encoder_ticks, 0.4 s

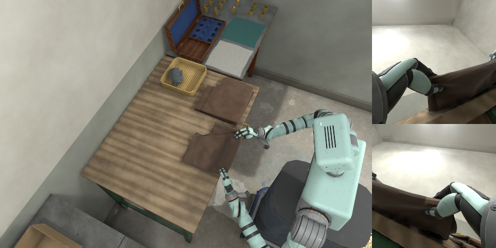R joints 9 45 -34 111 39 35 -11, 463 -139 856, 71 65 -26, 34 0 94, 4, tips 12 26 105, 18 43 106, 3 43 106. L joints 8 28 -30 110 18 23 7, 461 69 858, 67 -70 -25, -34 0 -94, 4, tips 13 -25 105, 18 -42 105, 4 -41 105. Torso joints 191. Base. Camera 349 544 2148, 27 -43 -86, -89 -45 -5
2147,2555,1660,3315,2497,2445,1927,4,12,26,105,18,43,106,3,43,106,2135,2365,1705,3300,2250,2308,2130,4,13,-25,105,18,-42,105,4,-41,105,191,0,0,2048

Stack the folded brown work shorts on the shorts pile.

2104,2452,1833,3422,2747,2085,1907,0,17,63,86,15,20,94,4,29,98,2140,2328,1783,3405,2380,2018,2224,0,17,-62,87,14,-18,91,5,-28,98,191,0,0,2048
